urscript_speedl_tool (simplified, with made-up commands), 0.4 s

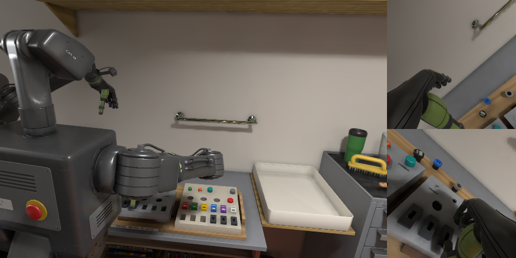R -222 613 863, 1 100 1, 11 -1 99, 28, tips 16 17 107, 16 76 107, 6 44 71, -10 40 61, -22 40 56. L -366 254 1027, 0 100 0, -22 0 -98, 96, tips 15 12 123, 21 -106 124, 4 -106 125, -13 -107 122, -28 -104 102. Base. Camera 681, 1 31 95, 100 -3 0

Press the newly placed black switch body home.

right: speedl(in_tool([0.000, 0.019, 0.029, 0.01, 0.00, 0.00]), a=5)
right: rq_move(179)
right: set_thumb([0.000, 0.000, 0.000])
right: set_index([-0.003, 0.002, 0.000])
right: set_middle([0.000, 0.000, 0.003])
right: set_ring([0.000, 0.000, 0.007])
right: set_little([0.001, 0.000, 0.004])
left: speedl(in_tool([0.000, 0.001, -0.001, 0.00, 0.00, 0.00]), a=5)
left: rq_move(0)
left: set_thumb([0.000, 0.000, 0.000])
left: set_index([0.000, 0.000, 0.000])
left: set_middle([0.000, 0.000, 0.000])
left: set_ring([0.000, 0.000, 0.000])
left: set_little([0.000, 0.000, 0.000])
set_base([0.000, 0.000, 0.000])
